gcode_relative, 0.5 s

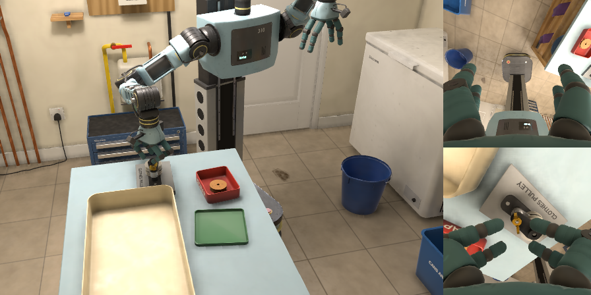R 336 -556 98, 0 0 -100, -95 -32 0, 30, tips 19 -23 109, 19 23 109, -19 23 109, -19 -23 109. L 475 2 421, 0 0 -100, 0 -100 0, 112, tips 19 66 131, 19 -66 131, -19 -66 131, -19 66 131. Base. Camera 1440 -1035 859, -71 48 -52, 56 83 0

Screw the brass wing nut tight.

T1 G91 G1 X-27.4 Y33.5 Z69.0 A0.0 B0.0 C0.0 S29.9
